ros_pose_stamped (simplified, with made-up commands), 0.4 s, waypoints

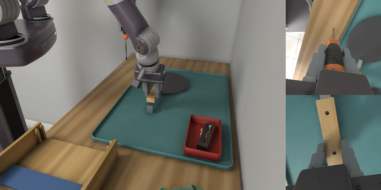R 530 -235 73, 16 30 -94, 91 -42 2, 29. L 455 69 239, 0 0 -100, 98 -22 0, 30. Base. Camera 402 -921 456, 12 86 -49, 99 -13 0
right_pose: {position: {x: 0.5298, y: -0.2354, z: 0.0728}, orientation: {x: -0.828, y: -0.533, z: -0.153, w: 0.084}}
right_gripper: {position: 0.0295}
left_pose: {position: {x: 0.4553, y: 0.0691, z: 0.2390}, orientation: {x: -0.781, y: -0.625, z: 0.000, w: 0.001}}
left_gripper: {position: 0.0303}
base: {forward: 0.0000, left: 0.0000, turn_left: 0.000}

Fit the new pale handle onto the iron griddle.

right_pose: {position: {x: 0.5300, y: -0.2345, z: 0.0639}, orientation: {x: -0.828, y: -0.534, z: -0.151, w: 0.082}}
right_gripper: {position: 0.0201}
left_pose: {position: {x: 0.4551, y: 0.0692, z: 0.2393}, orientation: {x: -0.781, y: -0.625, z: 0.000, w: 0.001}}
left_gripper: {position: 0.0207}
